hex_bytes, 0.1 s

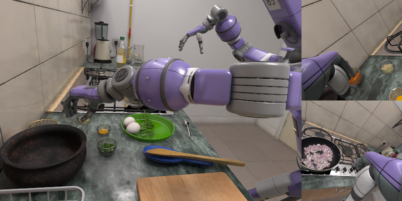R 231 92 1077, 0 100 0, -93 0 36, 96, tips 15 -12 123, 21 106 124, 4 106 125, -13 107 122. L -199 278 550, -37 92 12, 88 39 -29, 22, tips 15 -29 124, 21 -65 125, 4 -65 125, -13 -66 121. Camera 1252, 4 35 94, 99 -10 0

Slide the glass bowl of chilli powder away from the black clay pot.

8008008008008008000008008008008008008008008008008008008007EC77289F8317C376DC64800800800800800800800800800800800800
